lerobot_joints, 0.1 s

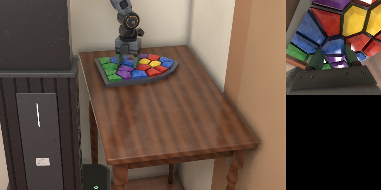R joints 67 23 133 -1 25 -46, 186 -303 820, 0 -1 -100, -36 -93 1, 60. Torso joints 460. Base. Camera -1548 -253 1680, 86 -6 -50, -5 -100 3
{"j1.pos": 67.2, "j2.pos": 22.7, "j3.pos": 132.6, "j4.pos": -0.6, "j5.pos": 24.5, "j6.pos": -45.7, "grip.pos": 64, "t1.pos": 460.1, "forward.pos": 0.0, "left.pos": 0.0, "turn_left.pos": 0.0}

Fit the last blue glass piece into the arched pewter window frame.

{"j1.pos": 67.2, "j2.pos": 22.6, "j3.pos": 132.7, "j4.pos": -0.6, "j5.pos": 24.4, "j6.pos": -45.6, "grip.pos": 80, "t1.pos": 460.1, "forward.pos": 0.0, "left.pos": 0.0, "turn_left.pos": 0.0}
